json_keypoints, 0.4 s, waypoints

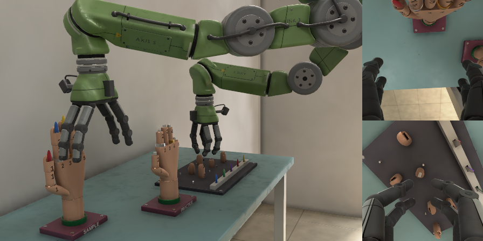R 475 -88 875, 0 0 -100, -88 48 0, 27, tips 18 -22 146, 18 21 146, -18 22 147, -18 -21 147. L 424 448 1007, 0 0 -100, 0 -100 0, 126, tips 18 74 147, 18 -74 147, -18 -74 147, -18 74 147. Base. Camera -144 1014 1185, 53 -83 -16, -84 -54 -3
{"right": {"points": [474.6, -87.9, 995.2, 495.2, -99.2, 875.2, 453.9, -76.8, 875.2], "thumb": [18.2, -21.7, 146.5], "index": [18.4, 21.3, 146.4], "middle": [-18.4, 21.5, 146.8], "ring": [-18.4, -21.4, 146.8]}, "left": {"points": [424.2, 448.5, 1127.5, 423.8, 375.0, 1007.8, 423.7, 521.1, 1007.2], "thumb": [18.4, 74.0, 146.6], "index": [18.4, -74.1, 146.5], "middle": [-18.4, -74.1, 146.5], "ring": [-18.4, 74.1, 146.5]}, "base": [0.0, 0.0, 0.000]}

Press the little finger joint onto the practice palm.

{"right": {"points": [475.6, -96.9, 990.6, 496.6, -108.8, 870.7, 455.2, -86.2, 870.5], "thumb": [18.2, -22.4, 147.2], "index": [18.4, 21.3, 146.9], "middle": [-18.4, 21.2, 146.8], "ring": [-18.4, -21.5, 146.8]}, "left": {"points": [423.7, 448.4, 1127.1, 423.8, 375.4, 1007.1, 423.7, 521.5, 1007.2]}, "base": [0.2, -0.4, 0.000]}
